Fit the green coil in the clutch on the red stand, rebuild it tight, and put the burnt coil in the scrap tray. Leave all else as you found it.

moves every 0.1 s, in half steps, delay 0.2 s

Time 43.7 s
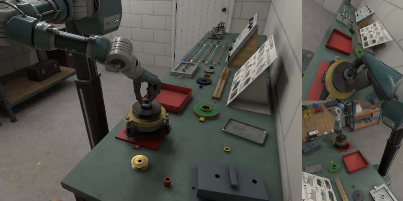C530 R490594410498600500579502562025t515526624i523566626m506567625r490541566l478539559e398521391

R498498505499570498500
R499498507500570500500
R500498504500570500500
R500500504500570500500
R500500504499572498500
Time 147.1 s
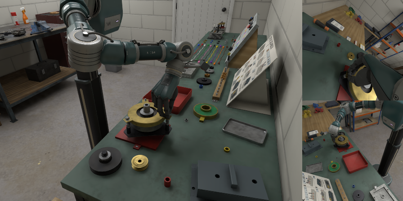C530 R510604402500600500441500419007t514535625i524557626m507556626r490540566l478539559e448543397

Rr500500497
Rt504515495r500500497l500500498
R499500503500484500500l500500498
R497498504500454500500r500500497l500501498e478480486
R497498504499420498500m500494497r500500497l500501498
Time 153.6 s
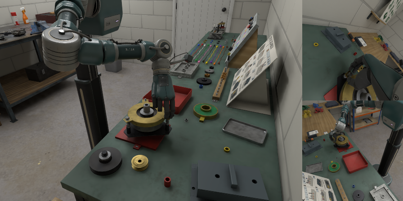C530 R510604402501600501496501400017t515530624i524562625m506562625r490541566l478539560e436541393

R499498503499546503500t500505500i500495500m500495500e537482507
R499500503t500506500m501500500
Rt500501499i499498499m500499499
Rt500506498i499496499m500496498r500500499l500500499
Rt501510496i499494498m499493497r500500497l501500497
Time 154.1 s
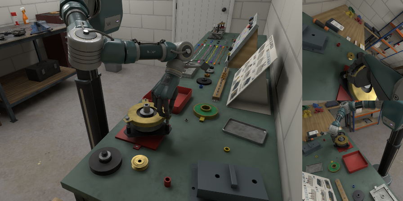C530 R510604402500600500441500419008t515534625i524556626m506557626r490541566l478539560e449541396

R499500503i499494498
Rt500510497m500494498r500500497l501501497
R499498503500478500500r500500497l501500498
R497498504500446500500m500495498l500500498e470478484
R497498504501412497500r500500497l500500498
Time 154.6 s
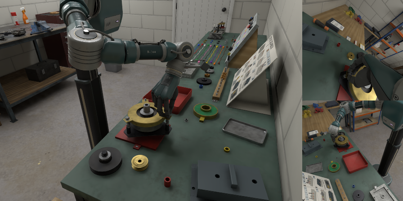C530 R510604402499600500441500419005t516535624i524555625m506556625r490540563l479540557e449541396

R497498504501390497500
R497498504500376500500t500511497i498494498r500501497l500501498
R497498504500372500500t500512496m500494497l500501498e395460476
R497498504499370498500t501513496i498492497m500493497r499501498l500501498
R497498504501372497500r499501498l500501498
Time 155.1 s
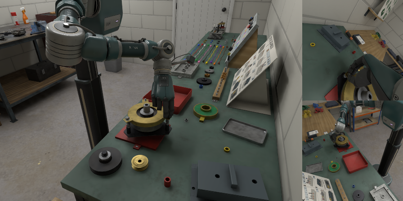C530 R510604402500600501511501401005t516536624i524556626m506556625r490541559l479540554e434535391

R498498505499384498500
R500498504499402498500t500512496r500501499e446468500
R500498504502416499500m500492496r500501499
R500498504502424499500
R500498504502432499500
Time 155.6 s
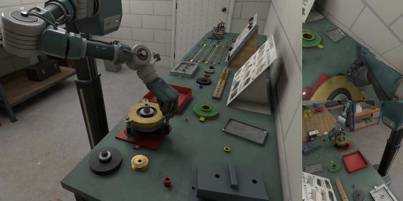C530 R509604402499600499591501458004t515537624i524556626m506556626r490542556l478542551e413527389

R498498505502436499500
R499498503502438499500
R499500503500438500500
R500498504500436500500e523498498
R500498504500434500500t503510497i498494498m499493497r500501500
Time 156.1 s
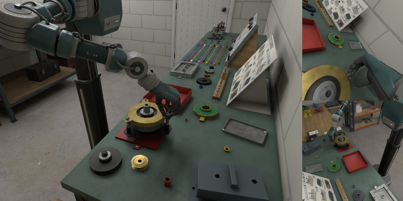C530 R509604402499600500599501516004t514536624i524555625m506556626r490542556l478542551e411523388

R500498504500432500500t503511496i498493497
R500498504500420500500t502510497i498494498m500494497
R499498503500400500500t501509497i499495498
R499500503502382499500e596522509
R500500504501374497500t501510497i499494498
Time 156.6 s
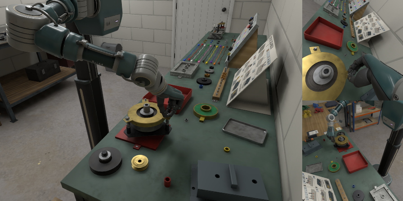C530 R509604402499600500573501568004t515536624i524555625m506555625r490543556l478542551e419525388

R498498505499372498500t502512496i498493498e618512522
R497498504500372500500t502514496m499494497
R497500504498370501500e606502535
R497500504498370501500i498493497
R497500504497378499500t501507498i499496499m500497499e575492530
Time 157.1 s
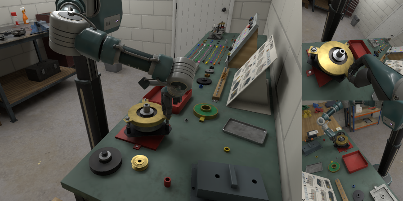C530 R510604402500600501477499597005t515536624i524555626m506555625r490543556l478542551e444529392

R497500504498396501500t500501500i500499500m501500500
R497500504498424501500t499499500i500501500m501502500
R499500503498462501500t499499500i500501500m500502500
Rt499499499i500502499m500503500
R498500501t499499499i500502499m500503500
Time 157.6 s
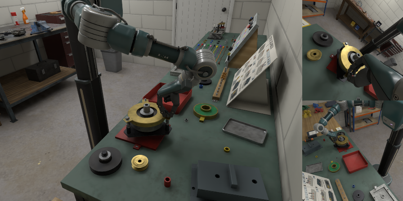C530 R510604402499600501408499540007t516533625i524556626m506556625r490543556l478542551e459528398

R498500501497514499500t499494499i500509499m500508500r500499502l500499501
R498500501497542499500i499508500r500498506l501498505
R498498501500576500500t500497500i499505500r500499504l500499504e477504489
R498498501500604500500r500497504l500499503
R498498501500620500500r500498504l500500502
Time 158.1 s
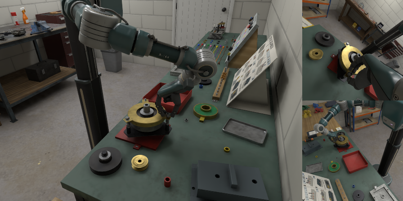C530 R510604402499600500411499545020t515528624i524564625m506563625r490542558l478541552e459528398

R496498502500628500500t500501500e413506467
R496498502500628500500l500500502
R497496504500630500500r500500502
R497498504499628498500l500500502e387488478
R497496504499626498500r500501501
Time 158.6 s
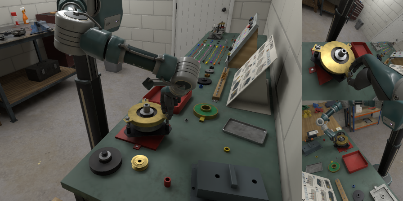C530 R510604402499600500490500599022t515528624i523565625m506565625r490539564l478540557e442529391

R497498504499616498500r500501501l501500501
R498496505499596498500l501499501e434474497
R500498504499576498500
R500498504500566500500
R498500505500564500500
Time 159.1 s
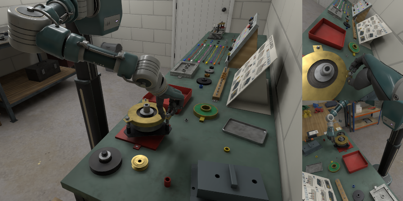C530 R509604402499600500579501562022t515529624i523565625m506565625r490540566l479540559e417525388

R498498505500562500500
R496498506500560500500
R498498505500558500500e484516503
R500498504500560500500e484530503
R499498503500570500500e491542504
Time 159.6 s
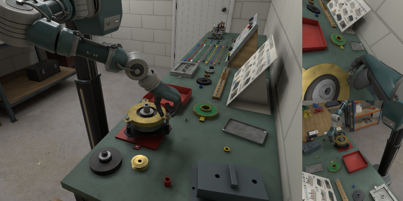C530 R509604402499600500599501512022t515529624i523565625m506565625r490540566l479539559e412521388

R501498502497582499500e506544504
R502500504497592499500
R502498504500606500500
R502498504500620500500t500502500i500498500m500497500
R501500502498628501500t500504500i500496500m500495500
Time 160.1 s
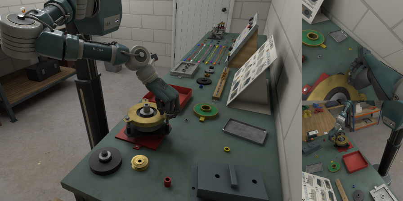C530 R509604402499600500587501451022t515529624i523565625m506565625r490540566l479539559e412531389

R501500502498630501500m500495500
R499500503499630503500t500503500i500496500m500495500
R500500504499626503500t500503500i500496500m500495500e598542532
R500500504500610504500t500503500i500496500m500495500e585518528
R500498504499586503500t500503500i500496500m500495500e566490517
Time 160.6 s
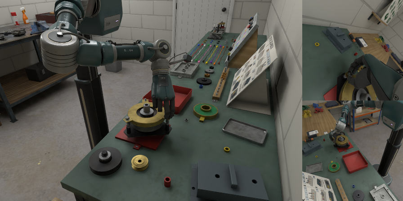C530 R510604402501600500498501400013t515532624i523561625m506560625r490540566l479539559e435543393

R500498504501548502500t500499500i500495500m500500499
R499498503501518502500t500502500i500499500m500498499
Rt501508498i499497499m500496498r500500498l500500499
Rt502511497i499497498m500494498r500500497l501500497
Ri499496498
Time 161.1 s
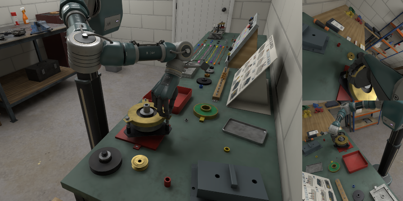C530 R510604402500600500441500419009t515533624i524557626m506556625r490540566l479539559e448544397

R499498503500480500500t502510497i499495498m499494498r500500497l501501497
R499498503499450498500t502510497r500500497l500500497
R499498503499416498500i499494498r500500497e450470475
R499498503499392498500t501511497m500496498r500500497l500500498
R499496503500378500500
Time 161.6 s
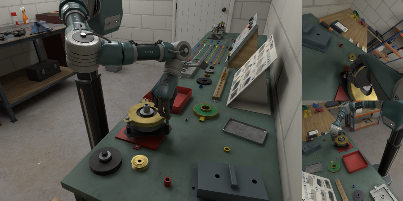C530 R510604402499600500454500411006t515535624i523557625m506554625r490540562l479540555e446543396

R500496504500372500500t499510497m501497499r500501497l500501498e394458474
R500498504500372500500t499511497i499493498
R500498504502372499500t499512496i499492497m500495498
R498498505501382497500t500514495i498491497r499501499l500501499
R499498507501400497500t500513495m499494497r499501499e439464499
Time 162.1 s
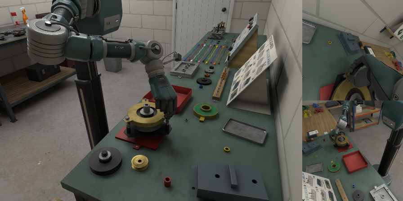C530 R509604402499600500551501414005t516536624i524558625m506554625r491541558l479540552e424533389

R499498507502414499500t500514496m500493497l500501499
R499498507502422499500t500513496i498490497r500501499l500501499
R499498507502430499500
R499498507502436499500
R499498507500438500500
